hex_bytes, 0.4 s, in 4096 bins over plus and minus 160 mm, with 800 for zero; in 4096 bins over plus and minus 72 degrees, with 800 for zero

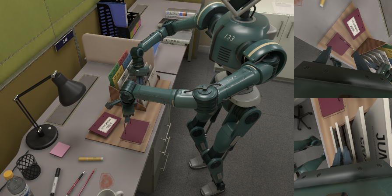R -54 927 1133, 8 93 -37, -94 19 28, 6. L -118 818 804, -16 94 30, -22 -33 92, 70. Base. Camera 1047, -1 67 74, 100 2 0

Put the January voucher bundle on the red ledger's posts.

83A80175F800800800FEF8008008008008008005D1800800800
